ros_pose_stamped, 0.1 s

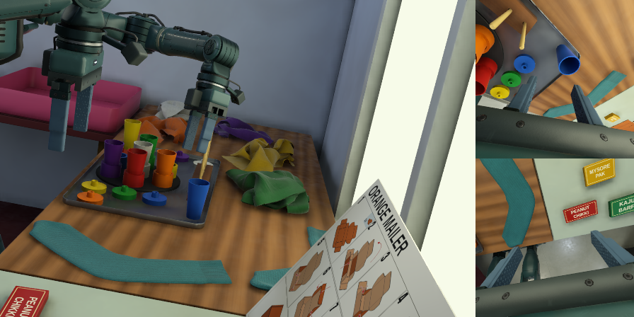R 378 -381 1033, 0 0 -100, 0 -100 0, 110. L 536 47 931, -9 -30 -95, 51 -83 21, 55. Base. Camera 610 -1281 1292, 2 96 -27, 98 3 18
right_pose: {position: {x: 0.3779, y: -0.3811, z: 1.0331}, orientation: {x: 1.000, y: 0.000, z: 0.000, w: 0.000}}
right_gripper: {position: 0.1100}
left_pose: {position: {x: 0.5359, y: 0.0472, z: 0.9313}, orientation: {x: 0.953, y: 0.258, z: -0.082, w: 0.133}}
left_gripper: {position: 0.0554}
base: {forward: 0.0000, left: 0.0000, turn_left: 0.000}

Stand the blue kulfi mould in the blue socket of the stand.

right_pose: {position: {x: 0.3778, y: -0.3810, z: 1.0329}, orientation: {x: 1.000, y: 0.000, z: 0.000, w: 0.000}}
left_pose: {position: {x: 0.5438, y: 0.0345, z: 0.9265}, orientation: {x: 0.975, y: 0.190, z: -0.057, w: 0.099}}
base: {forward: -0.0002, left: -0.0001, turn_left: 0.000}
